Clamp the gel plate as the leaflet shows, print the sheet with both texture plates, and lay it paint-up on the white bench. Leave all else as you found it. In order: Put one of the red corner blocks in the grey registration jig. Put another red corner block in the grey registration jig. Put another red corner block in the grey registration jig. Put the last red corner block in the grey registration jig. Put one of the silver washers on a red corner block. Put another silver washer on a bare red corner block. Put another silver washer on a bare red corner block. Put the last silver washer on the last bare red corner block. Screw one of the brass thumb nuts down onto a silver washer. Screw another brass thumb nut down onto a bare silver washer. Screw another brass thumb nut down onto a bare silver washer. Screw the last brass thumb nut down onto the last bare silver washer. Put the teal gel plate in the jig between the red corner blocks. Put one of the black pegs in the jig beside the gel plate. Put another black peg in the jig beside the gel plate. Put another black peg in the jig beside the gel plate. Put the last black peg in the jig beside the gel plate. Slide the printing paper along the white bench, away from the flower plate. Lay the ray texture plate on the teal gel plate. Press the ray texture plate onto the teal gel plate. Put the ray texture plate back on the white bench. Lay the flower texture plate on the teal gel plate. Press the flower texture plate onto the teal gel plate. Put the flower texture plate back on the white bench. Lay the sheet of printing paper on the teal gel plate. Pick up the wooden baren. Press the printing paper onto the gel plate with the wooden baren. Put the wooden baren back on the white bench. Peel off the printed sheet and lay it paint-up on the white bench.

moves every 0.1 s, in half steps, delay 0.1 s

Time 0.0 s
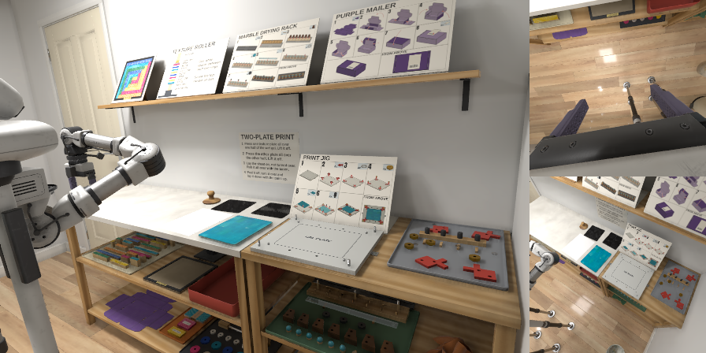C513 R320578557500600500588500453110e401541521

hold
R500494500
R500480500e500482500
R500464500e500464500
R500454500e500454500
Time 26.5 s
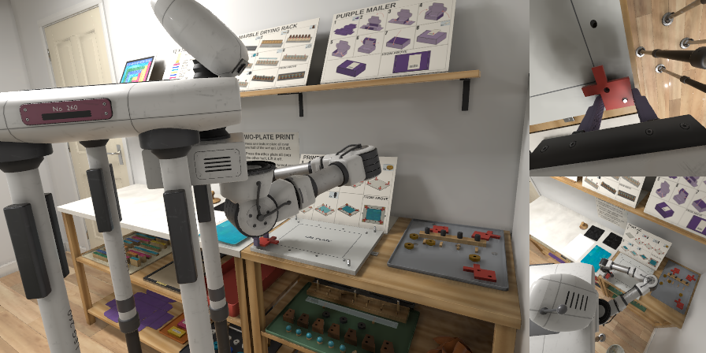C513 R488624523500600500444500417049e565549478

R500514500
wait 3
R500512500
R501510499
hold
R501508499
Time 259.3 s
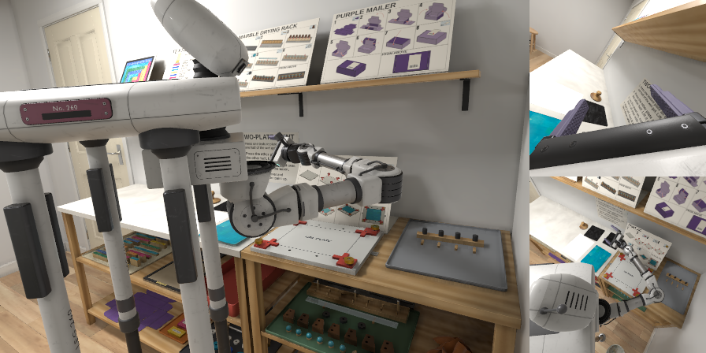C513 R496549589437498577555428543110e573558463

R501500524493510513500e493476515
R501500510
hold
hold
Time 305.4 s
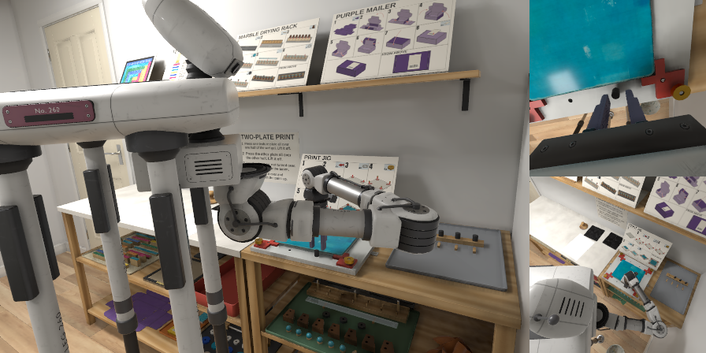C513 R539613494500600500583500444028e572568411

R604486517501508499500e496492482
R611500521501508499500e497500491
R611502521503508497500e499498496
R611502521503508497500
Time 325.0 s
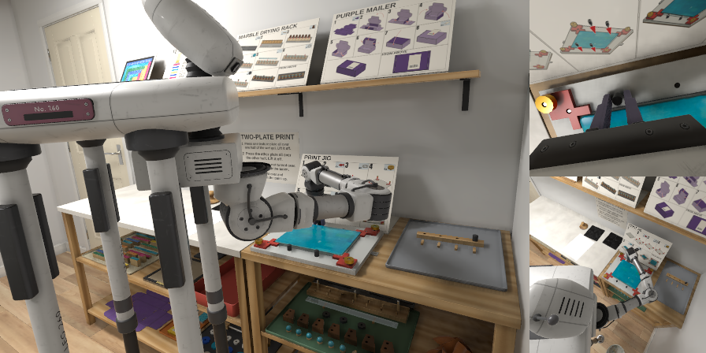C513 R546625559510598516584500445028e567573463

hold
hold
R501478499e503480500
R504452493500500500503
R519434471
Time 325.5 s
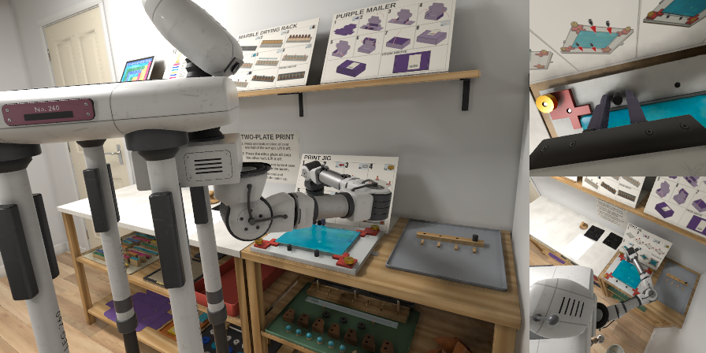C513 R546622559510598516584500445028e568570463

R538436447
R558458428
R570484420e522494413
R575496417e518498406
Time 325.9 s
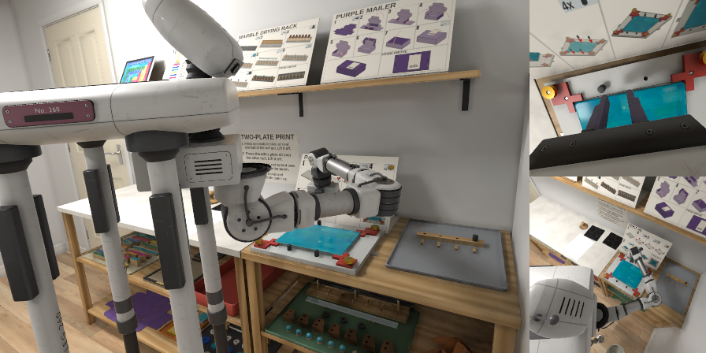C513 R555611547510598517584500445031e573567448

R577496415e512502403
R577496415e506504405
R577498415e501506411
R580498418e496506418
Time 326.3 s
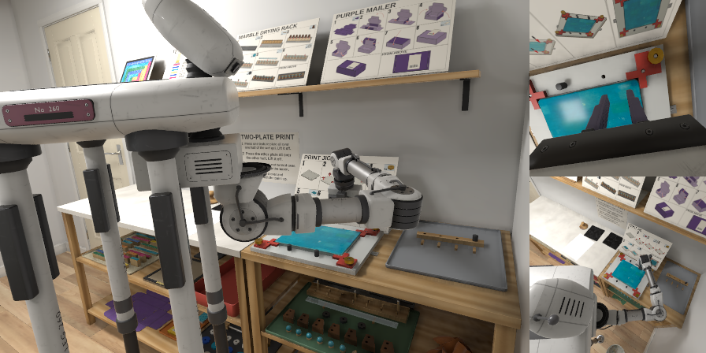C513 R574610527510598517584501445031e574567427

R584498423e493502421
R589500428499500499500e493498438
R595500437499502499500
R600500446500508497500
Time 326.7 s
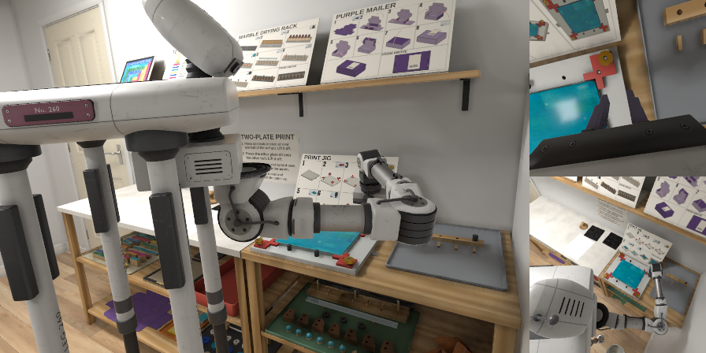C513 R592610511510598516584501445031e573568413

R606502454503516497500
R610502464504520496500e497496489
R612504473504522493500e500492500
R614504483504520493500e503496514
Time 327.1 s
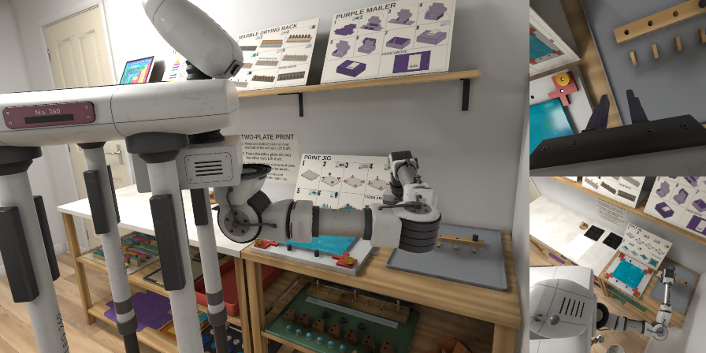C513 R613610504514598517577501436031e572568410

R613506488503520494500e505496528
R616504488503520494500
R616504491504520493500
R615504493506520494500
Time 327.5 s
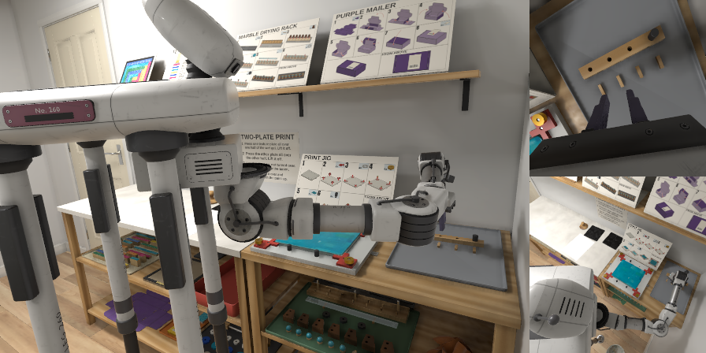C513 R640611501520596518565500424031e574567419

R613508494503520494500e504486571
R600516504502516496500
R580520512502508496500
R545516512
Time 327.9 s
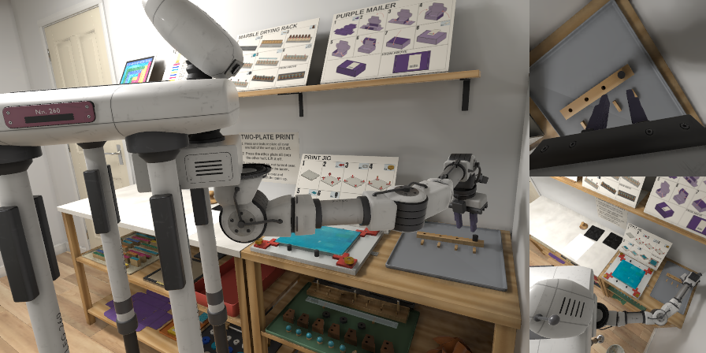C513 R661614501524595518557501418031e574566437

R517506506500502497500
hold
hold
hold
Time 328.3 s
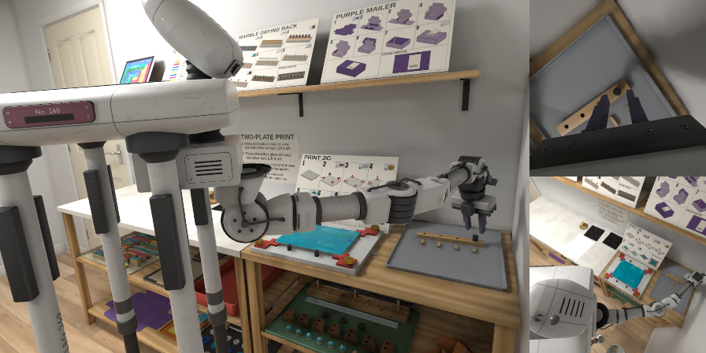C513 R663615501525595518556501417031e574566440

hold
hold
R501522504
R507542507
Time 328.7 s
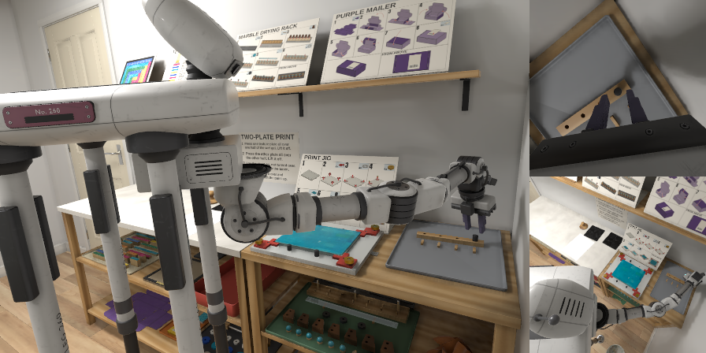C513 R664618502525595518556500417031e574566441

R508546509
R507534507
R503518503
hold
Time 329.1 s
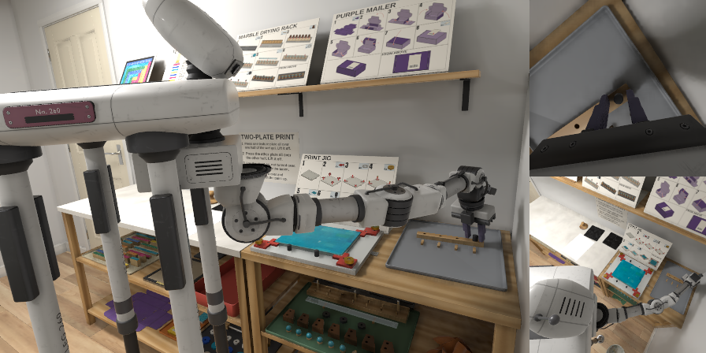C513 R665624503525595518556500417031e573570445

hold
R500500500500500500469
hold
hold
hold
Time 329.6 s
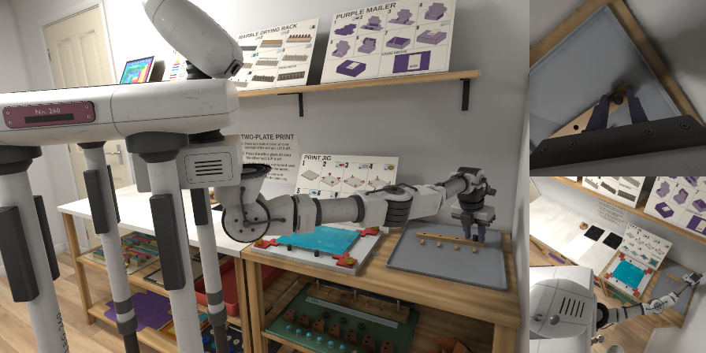C513 R665624503525595518556500417018e573570445

hold
hold
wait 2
R500478500
R494454500
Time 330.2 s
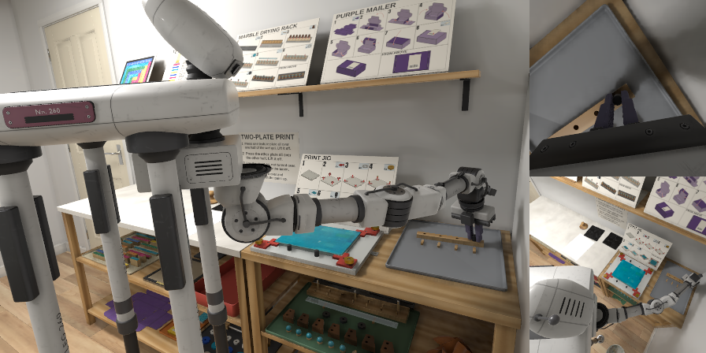C513 R665622503525595518556500417014e573569445

R470440498
R444444496e506484408
R419464497e502490398
R400484502
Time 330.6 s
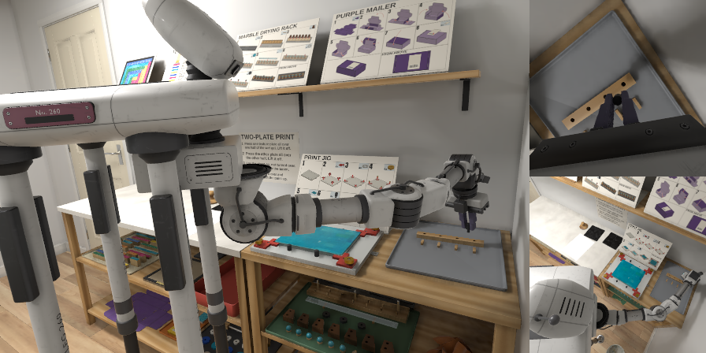C513 R652611502526595517556500417014e574566429

R392496506
R392500506501500501500
R392498506e491506445
R391498507e490506452
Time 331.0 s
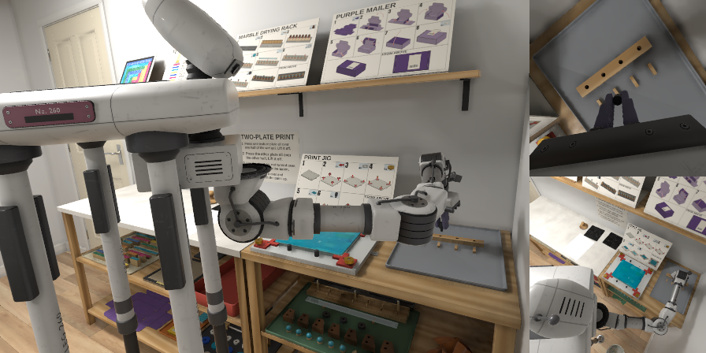C513 R632611503526595518556500417014e573568414

R391498510e492506466
R394500513e495504477
R395502520e497500489
R395502529500498503500e500502500
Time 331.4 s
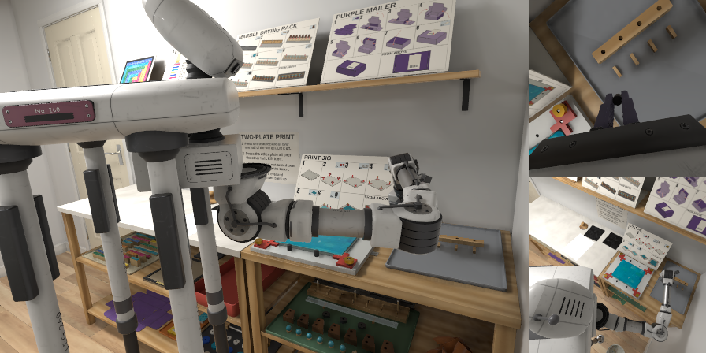C513 R609611506526595517556500417014e572569408

R399502542501490501500e504502518
R405504552501482501500
R412504565499478501500
R419506572499474501500
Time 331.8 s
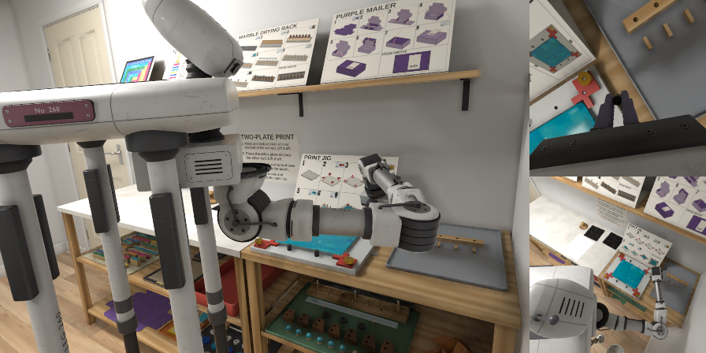C513 R587612518523595520567500425014e573570415

R426506582500474500500e508502570
R433508586501474501500e507498571
R437510588500472500500
R440516585500474500500
